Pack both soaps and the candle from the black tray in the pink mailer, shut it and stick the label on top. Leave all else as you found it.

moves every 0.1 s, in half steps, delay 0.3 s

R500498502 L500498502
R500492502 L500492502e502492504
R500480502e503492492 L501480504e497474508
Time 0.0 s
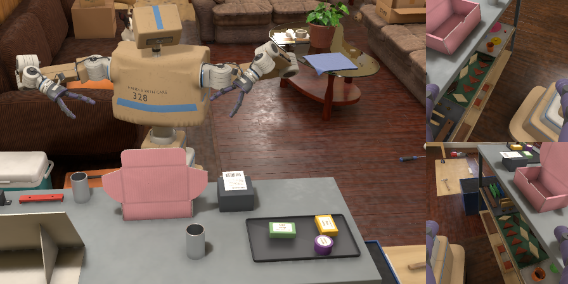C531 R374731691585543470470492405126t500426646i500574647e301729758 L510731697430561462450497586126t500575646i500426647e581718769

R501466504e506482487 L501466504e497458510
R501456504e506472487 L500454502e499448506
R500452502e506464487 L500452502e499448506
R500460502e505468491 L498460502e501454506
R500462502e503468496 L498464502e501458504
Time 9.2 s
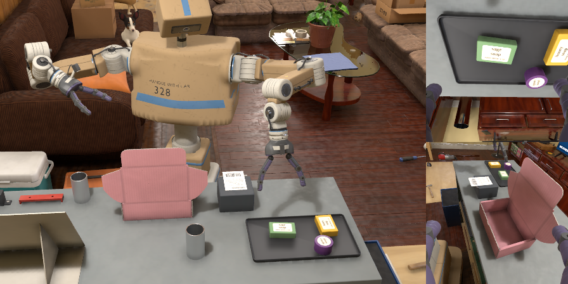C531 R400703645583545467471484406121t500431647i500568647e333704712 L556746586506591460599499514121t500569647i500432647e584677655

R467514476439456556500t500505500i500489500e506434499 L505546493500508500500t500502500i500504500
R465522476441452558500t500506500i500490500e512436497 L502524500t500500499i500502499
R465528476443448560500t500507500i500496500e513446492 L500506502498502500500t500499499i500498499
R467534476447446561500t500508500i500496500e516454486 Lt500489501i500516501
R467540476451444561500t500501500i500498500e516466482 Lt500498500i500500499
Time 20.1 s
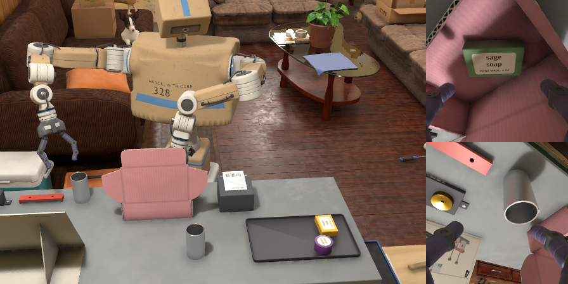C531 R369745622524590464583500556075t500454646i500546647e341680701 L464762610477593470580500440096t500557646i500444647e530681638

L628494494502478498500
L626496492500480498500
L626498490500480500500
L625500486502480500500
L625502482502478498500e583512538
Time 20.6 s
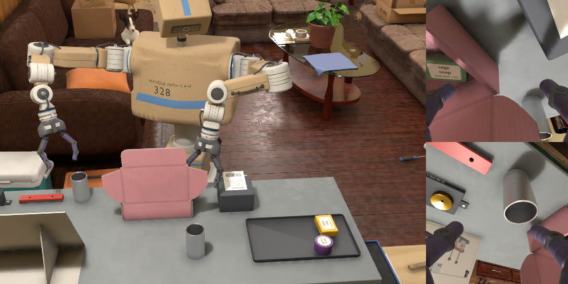C531 R369745622524590464583500556075t500454646i500546647e341680701 L494756609483593466589500455096t500556646i500444647e554674641

L624504478500478498500e578512543
L624504476500478498500
L624504474500478498500
L622506473500480500500
L619506471500480500500
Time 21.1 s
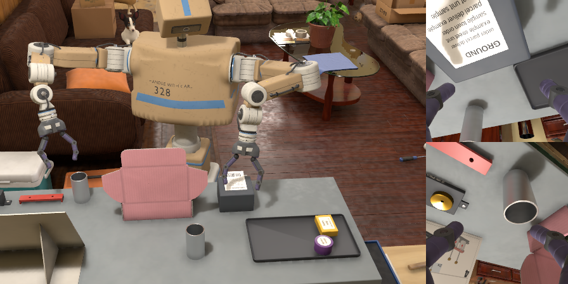C531 R369745622524590464583500556075t500454646i500546647e340680701 L528757603489593464596501473096t500556646i500444647e580678651

L620506473500478498500
L620506473500478498500e526512527
L619506471498480498500e519508522
L617506471498480498500
L611504472498480498500
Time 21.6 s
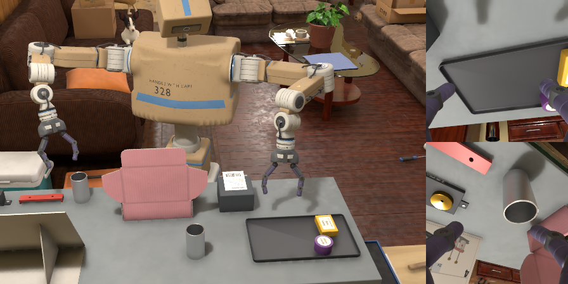C531 R369745622524590464583500556075t500454646i500546647e341680701 L562759595496593464600501492096t500556646i500444647e595685663

L596502476500482498500
L568500483500486498500
L535498492
L508496499
hold
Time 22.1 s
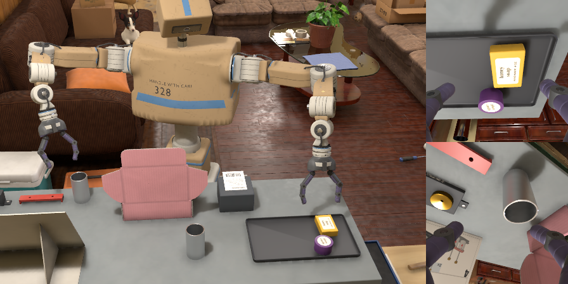C531 R370745622524590464583500556075t500454646i500546647e341680700 L592761588502593464600501509096t500556646i500444647e598688667

hold
hold
hold
L494496503
hold
L496496502
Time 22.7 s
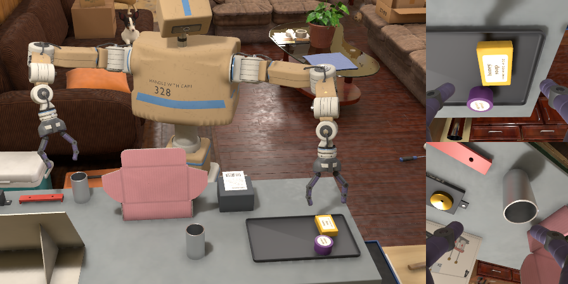C531 R369745622524590464583500556075t500454646i500546647e341680700 L595761587504593463599501511096t500556646i500444647e598688666

hold
hold
L499512496t500497500i500502500
L501528490t500488500i500511500
L500536486
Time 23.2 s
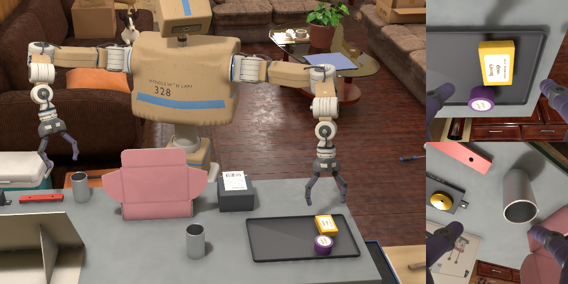C531 R369745622524590464583500556075t500454646i500546647e341680700 L594761587504593463599501511096t500556646i500444647e598688666

L500538484t500491500i500511500
L500536486498500498500t500496500i500504500
L501532490t500497500i500504500
L501524492t500499500i500512499
L501520494t500501500i500503500
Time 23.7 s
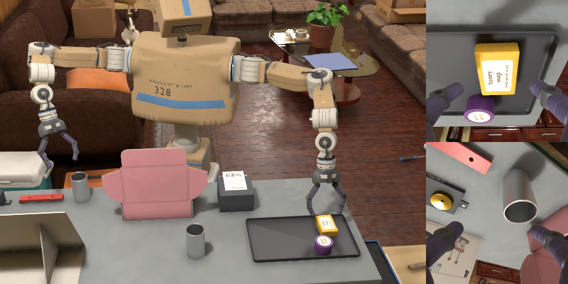C531 R370745622524590464583500556075t500454646i500546647e341680700 L594771583504593463599500511072t500544646i500456647e595691662

L499518494t500492500i500510499
L499514494t500499500i500496500
L500506498
hold
hold
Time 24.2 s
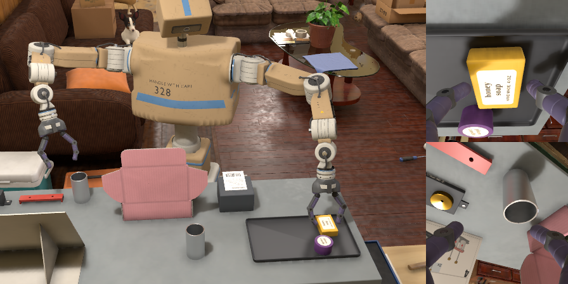C531 R369745622524590464583500556075t500454646i500546647e341680701 L595778580504593463599500511058t500539646i500464646e592694659

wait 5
L501496504
hold
hold
hold
Lt500489500i500511500
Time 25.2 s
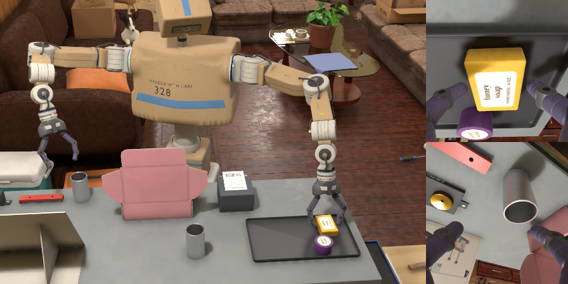C531 R369745622524590464583500556075t500454646i500546647e341680701 L595779580504593463599500511066t500542646i500459647e592695658

Lt500492499i500512499
Lt500497500i500504500
Lt500496499i500505499
Lt500482496i500523494
Lt500470491i500539485
Lt500467488i500546479
Lt500469488i500545480
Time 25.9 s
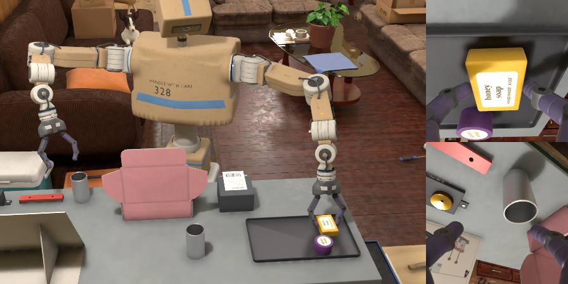C531 R369745622524590464583500556075t500454646i500546647e341680701 L595779580504593463599500511053t500536646i500466647e592695658

L499480504t500470490i500543482
L497450510t500472491i500541484e503474506
L494424515t500474492i500540485e508462513
L486412520500502500500t500475492i500539486e505462511
L467418528502506500500i500538486
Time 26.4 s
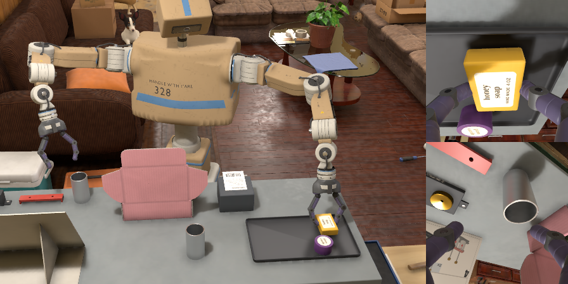C531 R370745621524590464583500556075t500454646i500546647e341680701 L595776580504593463599500511048t500532645i500467646e592694659

L436436532502510500500
L412460539502514500500t500476493i500537487
L392478542500518500500
L387490545500520502500
L385496545502520502500e484486484
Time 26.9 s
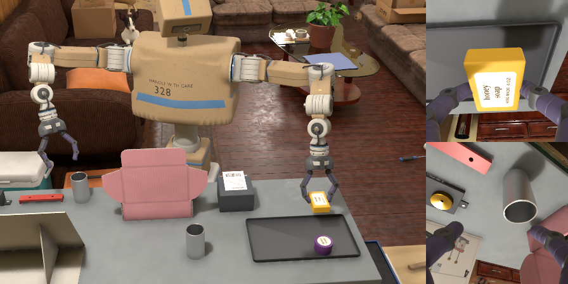C531 R370745622524590464583500556075t500454646i500546647e340680701 L585757586503593462600500506048t500532645i500467646e596686664

L383498545502520502500e475482475
L385496545502520502500e470482472
L387496545500520502500e463482466
L385496545500520502500
L387496545502520502500
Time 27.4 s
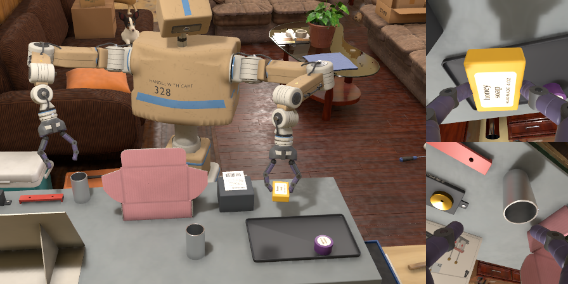C531 R369745622524590464583500556075t500454646i500546647e341680700 L555756598496593462599499488048t500532645i500467646e594683663

L384496543502522500500
L386496537502520500500e428476455
L385498533502520502500e414478456
L382496527500520502500
L383496519500520502500
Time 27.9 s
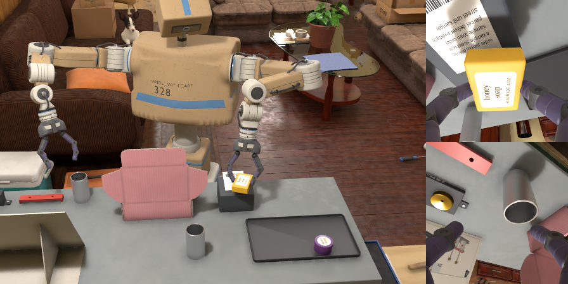C531 R369745622524590464583500556075t500454646i500546647e341680700 L523755608489593464595499470048t500532645i500467646e581678652

L384496509500520502500
L385496502500520502500
L383496497500520502500e397500485
L384496492498518502500e398502493
L400496492498516500500e413506499
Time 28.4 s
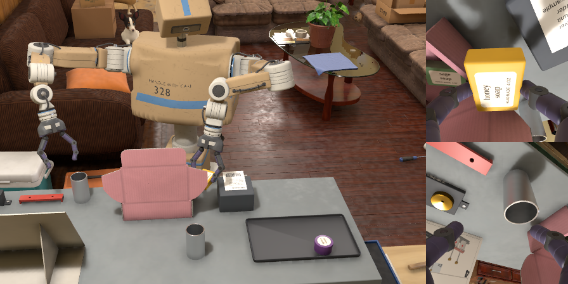C531 R369745622524590464583500556075t500454646i500546647e341680701 L490755613483593467588500453048t500532645i500467646e556674642

L423496496498514502500e432508503
L453496498498510502500
L484496498
L500496500
hold
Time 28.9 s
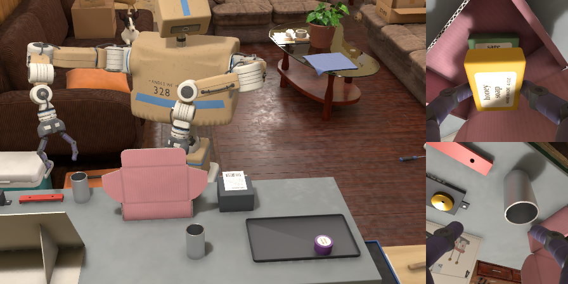C531 R369745622524590464583500556075t500454646i500546647e340680701 L463755611478593470580500440048t500532645i500467646e531674640

hold
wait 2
L506498501
L508498501
hold
hold
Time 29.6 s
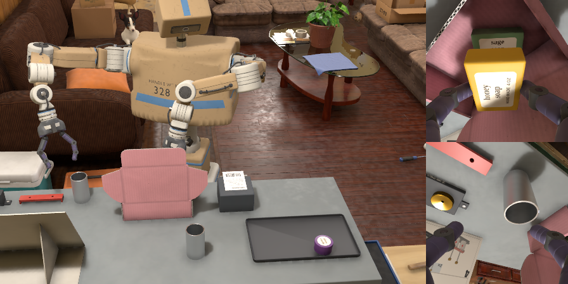C531 R369745622524590464583500556075t500454646i500546647e341680701 L462755611477593470579500439048t500532645i500467646e529674640

hold
L500528500
L498558498
L498562496
L500552498
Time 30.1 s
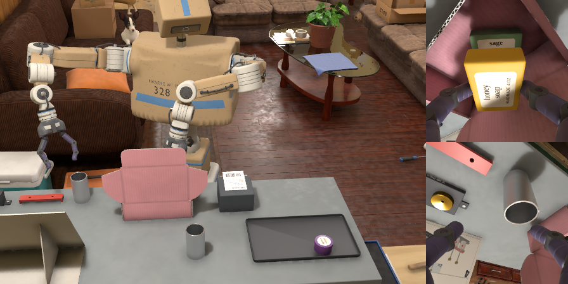C531 R369745622524590464583500556075t500454646i500546647e340680701 L462756611477593470579500439048t500532645i500467646e529674640

L500538500
L502526502
L502512502
hold
hold
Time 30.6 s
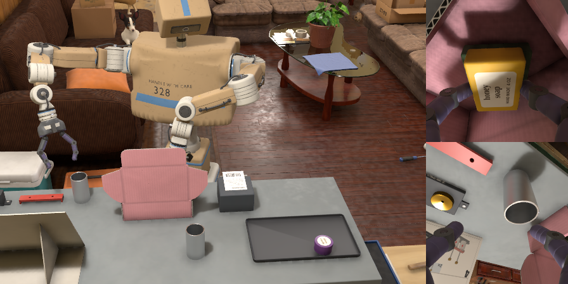C531 R369745622524590464583500556075t500454646i500546647e340680701 L461771610477593470579500439048t500532645i500467646e527684638

L502498504t500482495i500528492
Lt500494499i500510499
Lt500501500i500499500
Lt500503500i500497500
L502492502t500505500i500496500
L504484501t500514500i500488500
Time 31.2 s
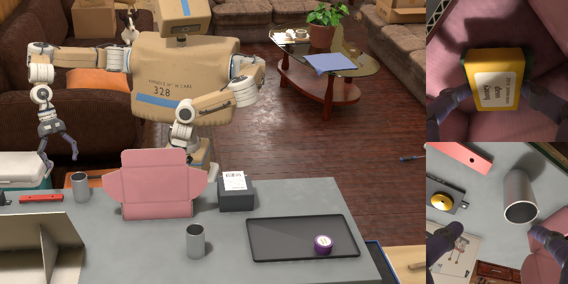C531 R369745622524590464583500556075t500454646i500546647e340680701 L461773610477593470579500439050t500533646i500466647e527686638

L506460503t500512500
L513436506500498500500t500507500i500493500e509454509
L541430505500492500500e531450508
L573440503500488500500
L601464499502482500500
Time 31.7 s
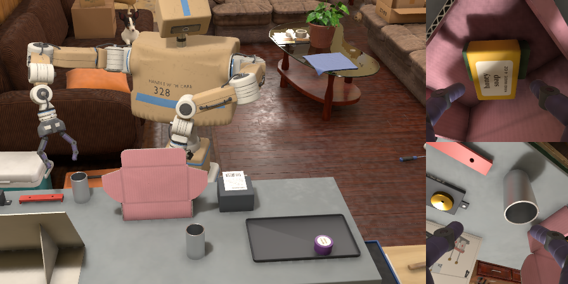C531 R369745622524590464583500556075t500454646i500546647e341680701 L462767610477593470579500439075t500546646i500455647e528683638

L614486496502478500500
L620494493500478500500
L620496491500476498500e589498517
L623496486500476498500e588500523
L620498479500476498500e584508526
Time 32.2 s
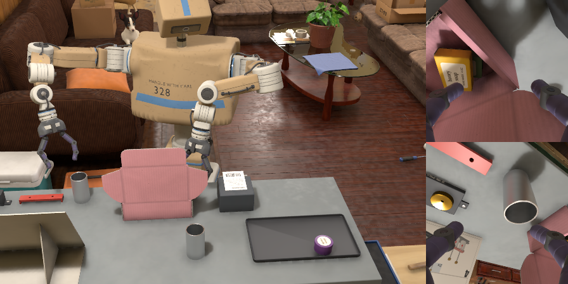C531 R369745622524590464583500556075t500454646i500546647e341680700 L485756609481592467588501452076t500547646i500454647e546675640

L619502469498476500500e580512530
L610504462496476501500e570518529
L611504454494476499500
L608504448492476499500
L602504445490476499500
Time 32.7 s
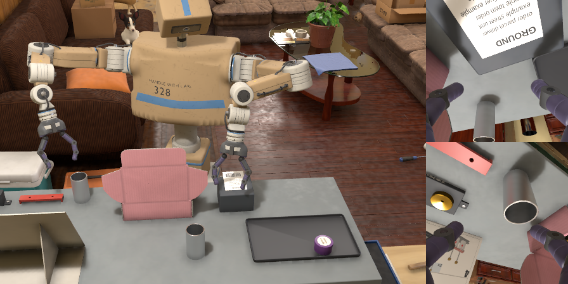C531 R369745622524590464583500556075t500454646i500546647e340680701 L518756603489592462596500473076t500547646i500454647e571676647

L603506441490476497500
L601506441490476499500e522512515
L601504441490476499500e518514512
L599502441490478499500e511518505
L599504441490478499500e502514498
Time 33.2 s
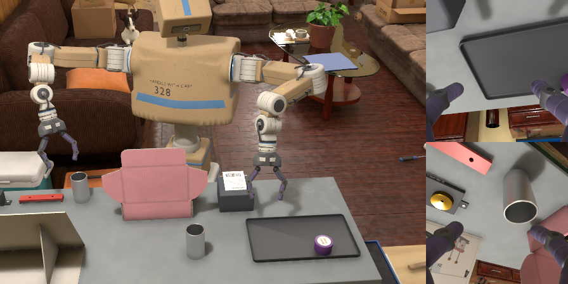C531 R369745622524590464583500556075t500454646i500546647e340680701 L547758587499589454600499495076t500547646i500454647e585682654

L597504441490476499500
L594504444490478499500
L579502454490482499500
L556500465492486499500
L528498480
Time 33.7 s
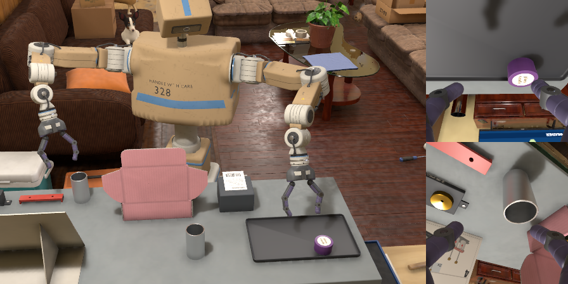C531 R369745622524590464583500556075t500454646i500546647e340680701 L575761570509585449599500517076t500547646i500454647e588686656

hold
L496494502498498498500
hold
L498496502
L500500500t500499500
